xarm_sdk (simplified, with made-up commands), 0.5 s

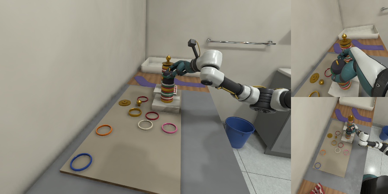R 550 -563 205, 77 -9 -63, -4 -99 10, 63, tips 16 6 124, 24 82 126, 6 86 125, -10 41 62, -22 40 56. Base. Camera 577 180 438, 11 -88 -45, -99 -14 2
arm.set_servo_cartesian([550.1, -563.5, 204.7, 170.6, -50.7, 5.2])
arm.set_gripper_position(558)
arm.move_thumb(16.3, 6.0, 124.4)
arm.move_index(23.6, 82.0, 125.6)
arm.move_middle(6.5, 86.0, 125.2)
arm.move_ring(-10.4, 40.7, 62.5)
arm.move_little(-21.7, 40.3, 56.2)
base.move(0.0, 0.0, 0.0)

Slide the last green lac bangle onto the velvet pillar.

arm.set_servo_cartesian([550.6, -562.9, 175.0, 170.7, -50.7, 5.1])
arm.set_gripper_position(548)
arm.move_index(23.6, 81.8, 125.6)
arm.move_ring(-10.5, 40.8, 62.7)
arm.move_little(-21.4, 40.3, 56.1)
base.move(0.1, 0.1, 0.0)
